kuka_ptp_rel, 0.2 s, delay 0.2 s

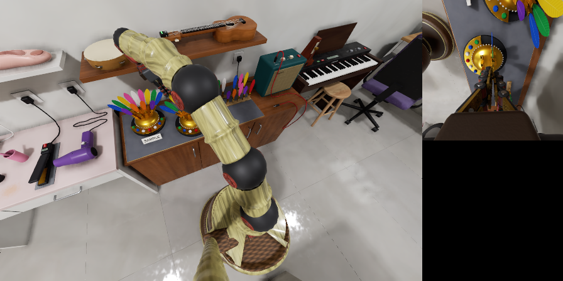R joints -25 32 12 57 -18 84 -68, 701 220 285, 5 -31 -95, 99 11 2, 2. Torso joints 33. Base. Camera 44 176 808, 49 -15 -86, -29 -96 1

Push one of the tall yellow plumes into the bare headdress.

PTP_REL {A1 0.00, A2 0.06, A3 -0.02, A4 -0.04, A5 0.00, A6 0.02, A7 0.00}
GRIP(0.0)
